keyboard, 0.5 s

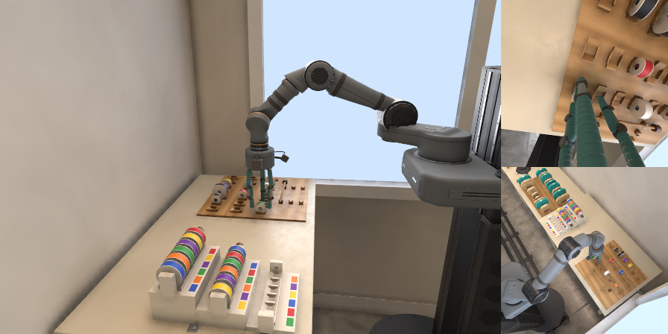R 23 520 1131, 1 100 0, -76 1 65, 57. Base. Camera 556, -1 32 95, 100 3 0

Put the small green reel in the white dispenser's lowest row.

> f3 x16
